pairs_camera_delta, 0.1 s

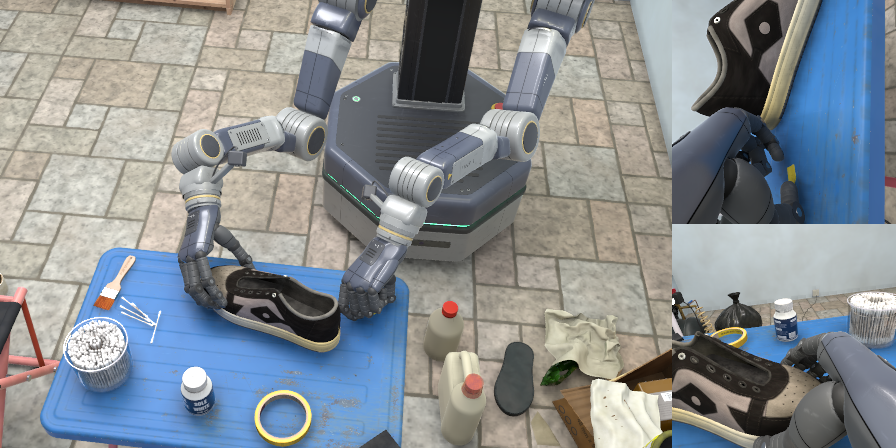R -167 100 1249, 54 81 22, -47 50 -73, 75, tips 16 1 124, 21 91 125, 4 91 126, -13 89 122, -27 89 109. L 58 152 1265, 15 88 45, 82 -36 44, 12, tips 18 -27 108, 18 -65 108, 6 -43 75, -10 -40 66, -22 -39 59. Camera 1518, 3 -64 -77

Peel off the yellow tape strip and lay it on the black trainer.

R: position x=+0 y=-1 z=+0 rotation rx=+0.0 ry=+0.1 rz=+0.0 grip=-15 thumb thumb_x=+2 thumb_y=+14 thumb_z=+0 index index_x=+0 index_y=-7 index_z=+0 middle middle_x=+0 middle_y=-3 middle_z=+0 ring ring_x=+0 ring_y=-2 ring_z=+0 little little_x=+0 little_y=+0 little_z=+0 | L: position x=-1 y=+0 z=+0 rotation rx=-0.1 ry=-0.1 rz=+0.1 grip=-3 thumb thumb_x=+1 thumb_y=-3 thumb_z=-1 index index_x=+0 index_y=+0 index_z=+0 middle middle_x=+0 middle_y=+0 middle_z=-1 ring ring_x=+0 ring_y=+0 ring_z=+0 little little_x=+0 little_y=+0 little_z=+0
